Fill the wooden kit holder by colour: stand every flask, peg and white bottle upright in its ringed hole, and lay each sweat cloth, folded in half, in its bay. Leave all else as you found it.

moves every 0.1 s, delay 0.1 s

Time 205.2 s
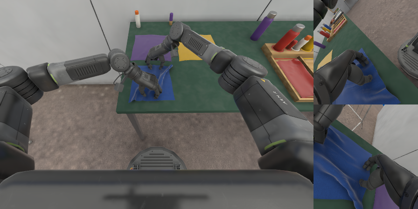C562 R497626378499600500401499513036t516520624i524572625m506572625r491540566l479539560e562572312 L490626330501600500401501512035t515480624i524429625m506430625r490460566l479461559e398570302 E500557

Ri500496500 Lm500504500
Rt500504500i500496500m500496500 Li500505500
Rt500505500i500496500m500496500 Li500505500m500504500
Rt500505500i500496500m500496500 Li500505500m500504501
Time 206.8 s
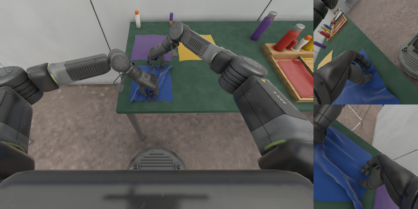C562 R497626378498600500401498513018t515521624i524555626m506553625r491540566l479539560e562572312 L490627330501600500401502512004t515468622i523444624m506454623r490460565l479461558e398570302 E500557

Rm500495500 Lt502480492i498510496r500500497
Rm500495500 Lt502482492i498509497m501510495r500500497l501499498
Rt501514498i498495498m499495497r499501499l500500499 Lt502481492i498510497m500511495r500500497l501499498
Rt502526494i497489496m499491494r500500497l500500497 Lt502480491i498511496m500512494r500500497l501499498
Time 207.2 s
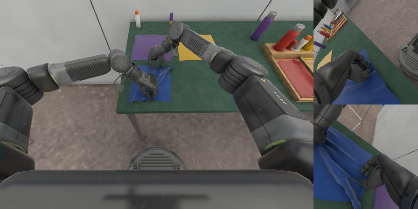C562 R496626378498600501401498513016t515521624i524555625m507550626r491540566l479539560e562572312 L490627330502600499401502513000t517461621i522448623m505455623r490460562l479461556e398570301 E500557

Rt503533489i497485494m498487491 Lt502478491i498512496m499513494l500500498
Rm499490494r500500497l501500497 Lt502477490i498512495m498512493r500499497l500500498
Rt502519492i498490496m498491495r500500497l501501497 Li498512495l500500498
Ri496490497m499492497r500500497 Lt502475489i498513494
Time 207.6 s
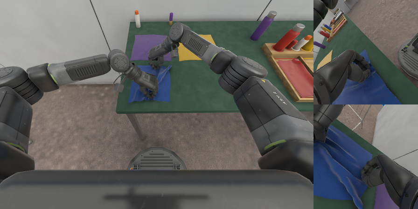C562 R497627377498600500401498513000t517540621i524547622m505542620r490540563l479539557e562572312 L490627330502600499401502513000t517463622i522449624m506456624r491460559l479460553e398570301 E500557

Rt502518493r500500497l500500498 Lr499499499l500499499
Rt499496504i499502502m501508506r500500505l499499505
Rt499498503i502499500 Li495511495r499499499l500499499
Rt499501502 Lr500499499l500499499
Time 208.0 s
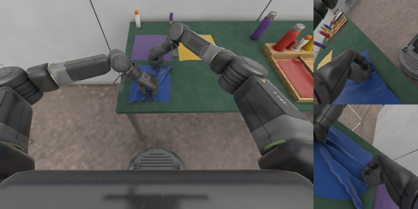C562 R497627377498600500401498513000t516539622i521548624m505539621r491540561l479539555e562572312 L490627330502600500401502512000t517462622i526451624m506456624r490459557l479459552e397570302 E500557

Rt498503501 Lr500498499
Lt502475489i496512495
R500499500t499505500 L500499500
Rt498506500
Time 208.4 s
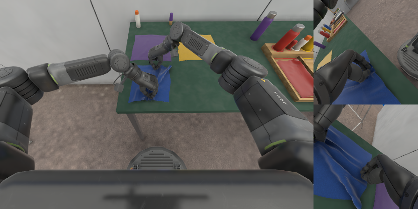C562 R497626378498600500401498513000t516539625i524549625m506545625r490540566l478539560e562572312 L490627330502600499401502513000t516462622i524450624m506456624r490457556l478458551e398570302 E500557

R500500499t498507499 Lt502474488i496513494
Rt498507499i499498500m500501500
Rt500515494i497494498m499495497r500501499l501501498
Rt501526488i495488495m499489494r500500497
